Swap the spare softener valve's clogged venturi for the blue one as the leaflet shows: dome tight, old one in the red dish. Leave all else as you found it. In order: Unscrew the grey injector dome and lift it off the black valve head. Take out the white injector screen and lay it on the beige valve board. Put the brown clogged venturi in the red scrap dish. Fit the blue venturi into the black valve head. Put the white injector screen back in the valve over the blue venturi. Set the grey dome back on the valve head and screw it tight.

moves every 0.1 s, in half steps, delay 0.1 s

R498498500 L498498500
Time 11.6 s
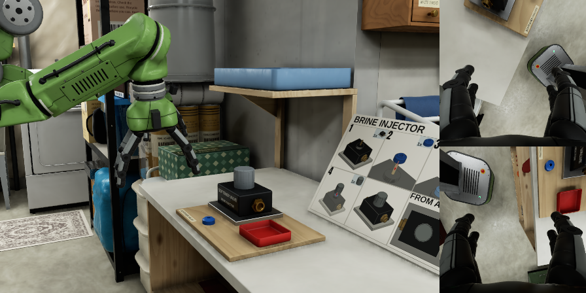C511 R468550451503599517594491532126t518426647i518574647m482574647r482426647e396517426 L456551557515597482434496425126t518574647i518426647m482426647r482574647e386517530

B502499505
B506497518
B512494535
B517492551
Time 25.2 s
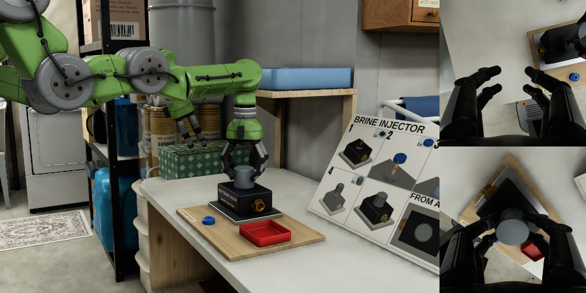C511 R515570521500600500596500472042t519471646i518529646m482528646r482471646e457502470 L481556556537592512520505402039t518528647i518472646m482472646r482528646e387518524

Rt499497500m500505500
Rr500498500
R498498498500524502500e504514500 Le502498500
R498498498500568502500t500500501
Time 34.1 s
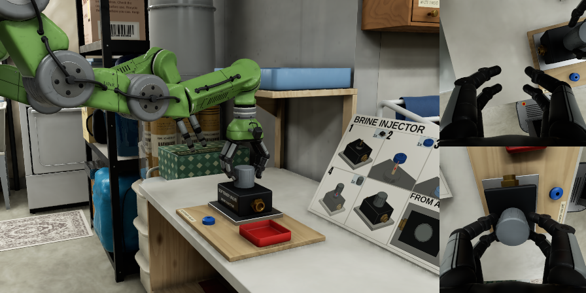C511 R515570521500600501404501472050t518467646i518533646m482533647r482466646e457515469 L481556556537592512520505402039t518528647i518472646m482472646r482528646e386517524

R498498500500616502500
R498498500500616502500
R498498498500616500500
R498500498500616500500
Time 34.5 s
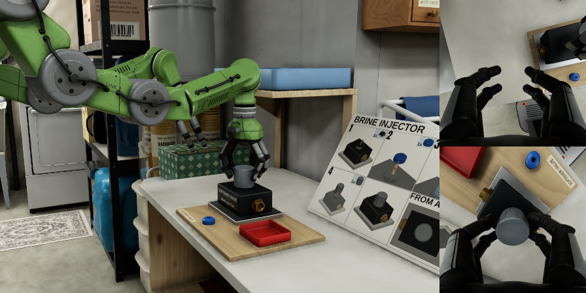C511 R515570521500600501414500552050t518467646i518533646m482533647r482466646e457518469 L481556556537592512520505402039t518528647i518472646m482472646r482528646e386517524

R498500498500614500500
R498498498500614500500
R498498498500616500500
R498498500500590500500
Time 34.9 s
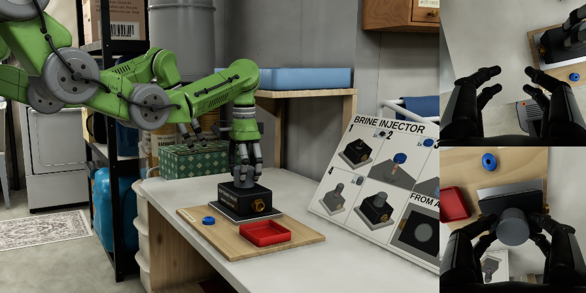C511 R515570521501600500479500598050t518467646i518533646m482533647r482466646e457520470 L481556556537592512520505402039t518528647i518472646m482472646r482528646e386517524

R498498500500546502500
R498498498500514500500
hold
hold
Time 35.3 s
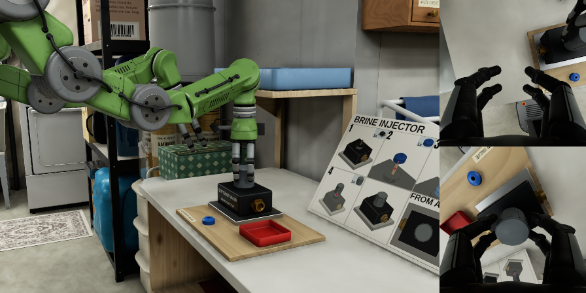C511 R515570521501600500511500599050t518467646i518533646m482533647r482466646e458521470 L481556556537592512520505402039t518528647i518472646m482472646r482528646e386517524

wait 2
Rt500502501i500498501m500497500r500502501
Rt500508501i500492501m500491500r500508501
Rt500505500i500495500m500496499r500505500
Rt500508498i500488497m500488497r500512497
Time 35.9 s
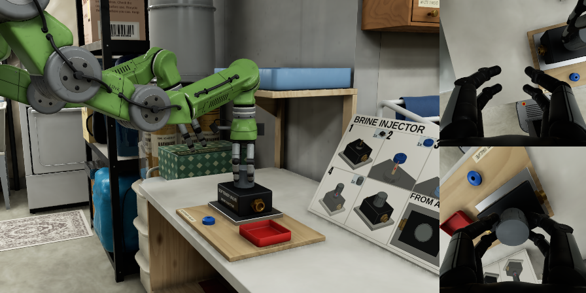C511 R515570521501600500511500599042t518471647i518530647m482529647r482470647e457521470 L481556556537592512520505402039t518528647i518472646m482472646r482528646e386517524

Rt500517494i500476491m500475491r500525491
Rt500526489i500464484m500462483r500536484
R498496498500492500500t500526490i500463484m500462483r500537484
R498496498500454500500t500525490r500536484
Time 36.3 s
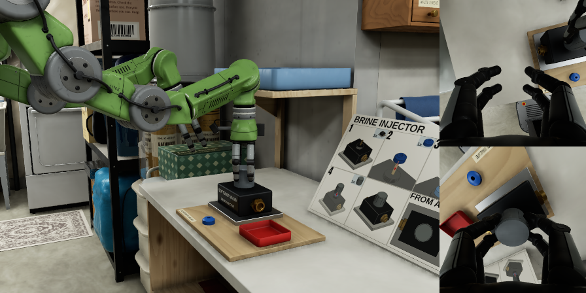C511 R515571521501600500510500599035t519475646i518525645m482525646r482475645e457521470 L481556556537592512520505402039t518528647i518472646m482472646r482528646e386517524

R498496498500412500500
R498496498502390500500
R498496498502384500500
R498496498500384500500
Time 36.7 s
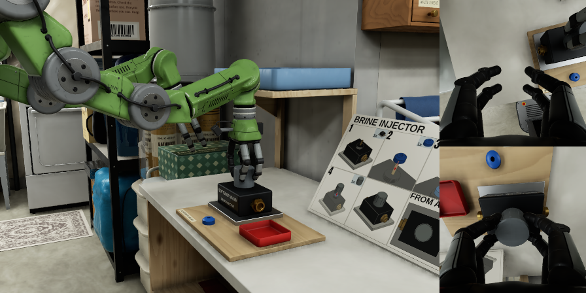C511 R515570521500600501451500587034t519475645i518525645m482525646r482475645e457520470 L481556556537592512520505402039t518528647i518472646m482472646r482528646e386517524

R498496498500384500500
R498496498500384500500
R498496498500384500500
R498496498500384498500
